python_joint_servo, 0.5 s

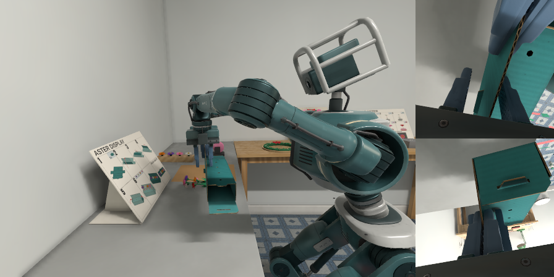R joints 111 28 -103 84 -34 61 -59, 478 17 210, -15 69 -71, -98 -21 -1, 1. L joints 120 22 -106 87 118 -88 -17, 470 73 193, -1 -1 -100, -98 -21 1, 35. Torso joints 265. Base. Camera 324 759 416, 18 -96 -19, -98 -18 -4
right.servo_j([1.939, 0.488, -1.806, 1.469, -0.598, 1.064, -1.030])
right.gripper.move(0.001)
left.servo_j([2.093, 0.382, -1.850, 1.513, 2.068, -1.537, -0.302])
left.gripper.move(0.035)
torso.move(0.265)
base.move(0.000, 0.000, 0.000)

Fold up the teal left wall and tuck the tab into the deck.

right.servo_j([1.937, 0.488, -1.807, 1.470, -0.598, 1.063, -1.031])
right.gripper.move(0.000)
left.servo_j([2.166, 0.694, -1.874, 1.708, 2.057, -1.565, -0.402])
left.gripper.move(0.040)
torso.move(0.266)
